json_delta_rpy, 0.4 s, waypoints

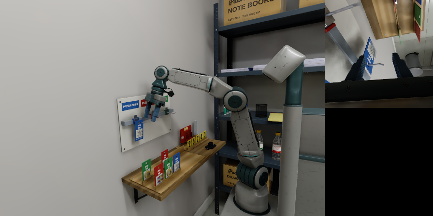R 494 219 291, 24 25 -94, -95 28 -16, 54. Camera -53 885 470, 57 -81 -15, -82 -57 -5

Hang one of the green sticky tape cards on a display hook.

{"arm": {"position": {"x": -70.8, "y": 10.9, "z": -70.9}, "rotation": {"roll": 5.6, "pitch": 0.6, "yaw": -31.7}}}
